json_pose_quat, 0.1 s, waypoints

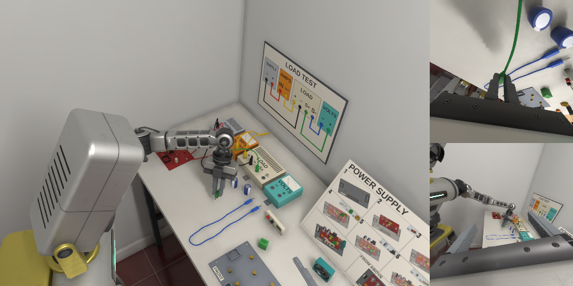R 424 -140 1271, -17 98 -7, 90 18 40, 110. L 419 337 926, -19 -36 -91, 85 -52 3, 12. Base. Camera 253 -402 1961, 14 68 -72, 98 -20 0
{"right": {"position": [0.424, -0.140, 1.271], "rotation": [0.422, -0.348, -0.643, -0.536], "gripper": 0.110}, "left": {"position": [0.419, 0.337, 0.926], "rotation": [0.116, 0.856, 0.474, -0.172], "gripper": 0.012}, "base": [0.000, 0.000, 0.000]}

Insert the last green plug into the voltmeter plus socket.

{"right": {"position": [0.423, -0.141, 1.271]}, "left": {"position": [0.458, 0.328, 1.006], "rotation": [0.102, 0.936, 0.333, 0.046], "gripper": 0.000}}
